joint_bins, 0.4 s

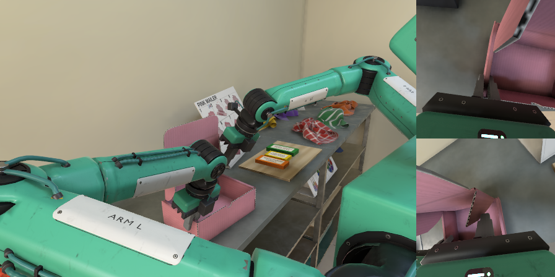R joints 116 36 -107 112 -95 62 -100, 603 -83 147, 45 20 -87, 5 -98 -20, 0. L joints 106 36 -104 121 78 -78 91, 531 111 58, 34 1 -94, 6 -100 1, 9. Torso joints 494. Base. Camera 19 463 501, 73 -60 -33, -65 -76 -4

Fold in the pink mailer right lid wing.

131 94 119 110 101 144 141 0 128 128 128 128 128 128 128 0 128 128 128 128
